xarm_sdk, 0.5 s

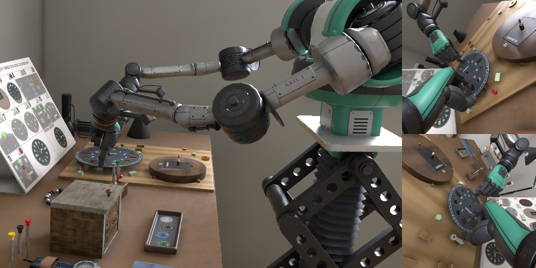R 577 -237 833, 22 5 -97, 1 100 6, 13, tips 15 27 124, 15 66 126, 6 43 74, -10 40 66, -21 39 60. L 578 -67 830, 20 -6 -98, 2 100 -5, 12, tips 15 -27 125, 15 -66 125, 6 -43 74, -10 -40 66, -21 -39 60. Base. Camera 386 1011 1206, -5 -97 -26, -99 3 10
right.set_servo_cartesian([576.7, -236.9, 832.9, 176.7, 12.5, 178.8])
right.set_gripper_position(111)
right.move_thumb(14.9, 27.4, 124.4)
right.move_index(15.1, 66.5, 125.8)
right.move_middle(5.9, 43.4, 73.8)
right.move_ring(-9.6, 40.0, 66.2)
right.move_little(-21.0, 38.8, 59.8)
left.set_servo_cartesian([577.8, -67.0, 830.5, -176.8, 11.5, 179.5])
left.set_gripper_position(108)
left.move_thumb(14.6, -27.4, 124.6)
left.move_index(15.0, -65.9, 125.3)
left.move_middle(6.2, -43.3, 74.1)
left.move_ring(-10.0, -40.1, 66.3)
left.move_little(-21.3, -39.1, 59.8)
base.move(0.0, 0.0, 0.0)

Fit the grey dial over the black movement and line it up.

right.set_servo_cartesian([575.7, -235.2, 815.0, 176.7, 12.5, 178.9])
right.move_thumb(15.0, 27.7, 124.4)
right.move_index(15.1, 65.5, 125.6)
right.move_middle(5.7, 43.2, 73.3)
right.move_ring(-9.7, 40.0, 66.2)
right.move_little(-20.8, 38.7, 59.8)
left.set_servo_cartesian([577.8, -64.8, 816.4, -176.6, 11.6, 180.0])
left.set_gripper_position(113)
left.move_thumb(14.5, -27.5, 124.6)
left.move_index(14.7, -66.3, 125.4)
left.move_middle(5.6, -43.2, 74.2)
left.move_ring(-10.0, -40.1, 66.6)
left.move_little(-21.0, -38.9, 60.4)
